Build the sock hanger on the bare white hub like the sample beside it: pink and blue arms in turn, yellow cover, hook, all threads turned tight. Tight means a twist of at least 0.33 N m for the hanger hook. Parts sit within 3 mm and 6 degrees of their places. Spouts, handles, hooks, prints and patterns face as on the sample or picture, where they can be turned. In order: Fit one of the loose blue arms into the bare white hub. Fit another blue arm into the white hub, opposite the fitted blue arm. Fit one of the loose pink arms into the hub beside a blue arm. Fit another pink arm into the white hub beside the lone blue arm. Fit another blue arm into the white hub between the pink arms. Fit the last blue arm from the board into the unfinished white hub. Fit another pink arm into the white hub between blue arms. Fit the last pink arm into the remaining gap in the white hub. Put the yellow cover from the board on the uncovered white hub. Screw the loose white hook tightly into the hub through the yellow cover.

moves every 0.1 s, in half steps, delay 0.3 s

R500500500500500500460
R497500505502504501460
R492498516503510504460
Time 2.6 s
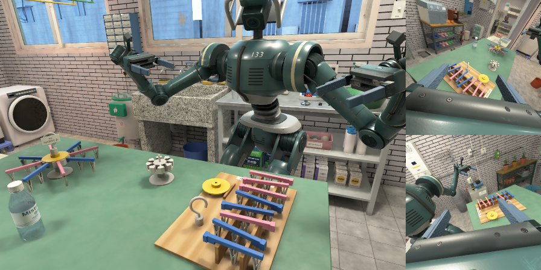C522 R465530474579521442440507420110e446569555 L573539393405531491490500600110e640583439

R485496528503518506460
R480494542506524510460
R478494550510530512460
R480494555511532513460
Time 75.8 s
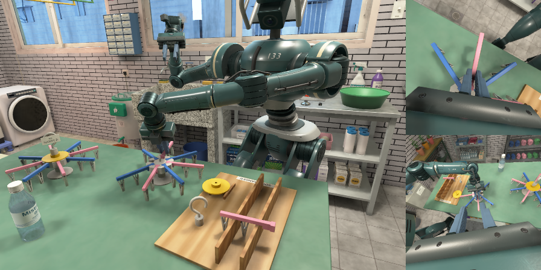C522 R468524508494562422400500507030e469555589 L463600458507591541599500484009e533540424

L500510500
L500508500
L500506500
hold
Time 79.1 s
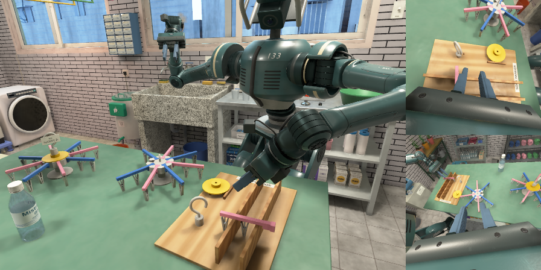C522 R468524508494562422400500507030e469555589 L521587379446576536556500583026e620534380

L519528474501490503500
L506516489500496500500
hold
hold
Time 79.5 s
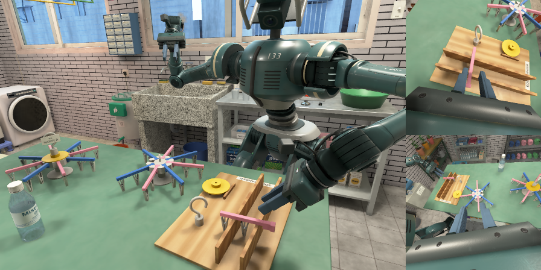C522 R468524508494562422400500507030e469555589 L530593366437572528540500592026e630536383

hold
L493512505
L484524509
L482530508
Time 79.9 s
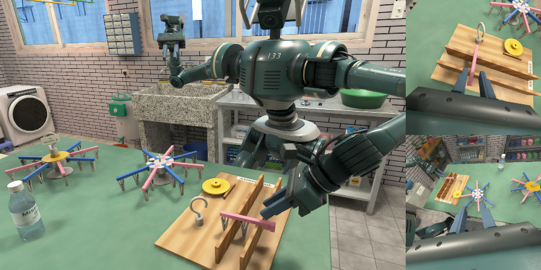C522 R468524508494562422400500507030e469555589 L530594365436572527539500592026e631537383

L487530507
L495526502
L499522502
L500512500
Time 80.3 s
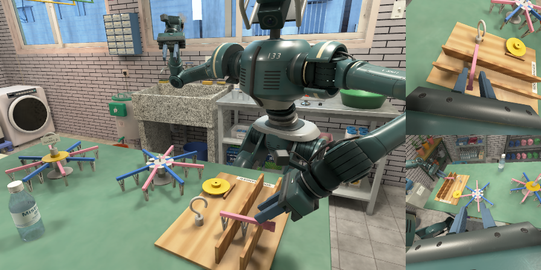C522 R468524508494562422400500507030e469555589 L528599367437572527539500592026e628538382

L500504500
hold
L500500500500500500474
hold
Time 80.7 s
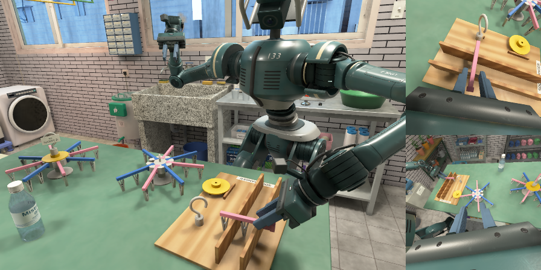C522 R468524508494562422400500507030e469555589 L527602367436572527539500592026e627539382

hold
hold
hold
hold
hold
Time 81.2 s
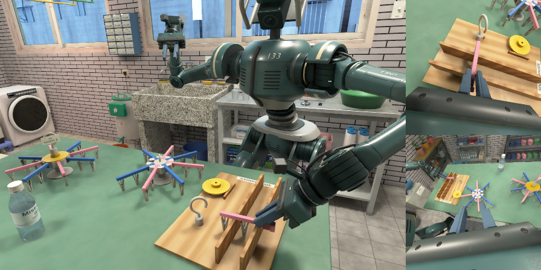C522 R468524508494562422400500507030e469555589 L527602367436572527539500592010e627539382

hold
L500480500
L500458500
L497428501
L493410505
L480402516500498500500
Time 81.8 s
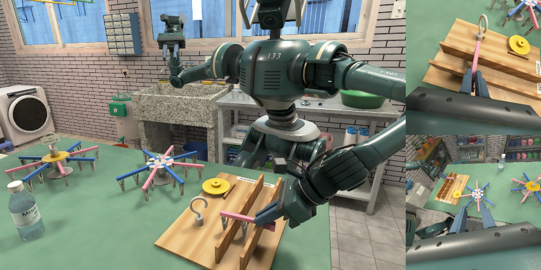C522 R468524508494562422400500507030e469555589 L527600367436572527539500592009e628538382

L467408532
L452418547500496500500e476470494
L442428558500496500500
L437440564500494500500
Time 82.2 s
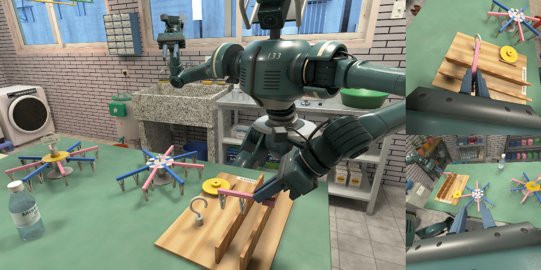C522 R468524508494562422400500507030e469555589 L525581369436573526538500592009e629534382

L432448568502494501500
L429458569502494501500
L427466572500494500500
L426472574499494502500e429464496
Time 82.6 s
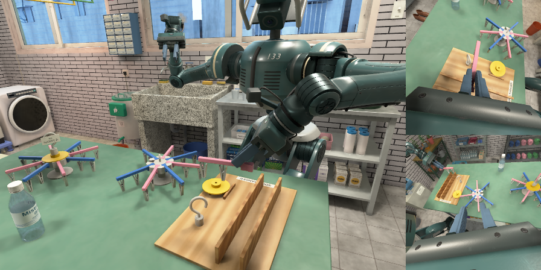C522 R468524508494562422400500507030e469555589 L514568380436573524535500594009e623529381

L426480574499494502500
L426486576500494500500
L426492576502494501500
L424496575502494501500
